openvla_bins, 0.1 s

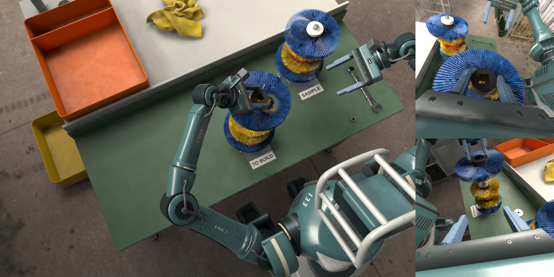R 404 -185 1031, -79 37 49, -27 -92 27, 80. L 159 -128 1005, 78 -7 63, 31 91 -29, 54. Base. Camera 1279, 0 -29 -96

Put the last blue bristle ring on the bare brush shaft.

128 128 128 128 128 128 186 128 130 132 128 128 128 103 128 128 128
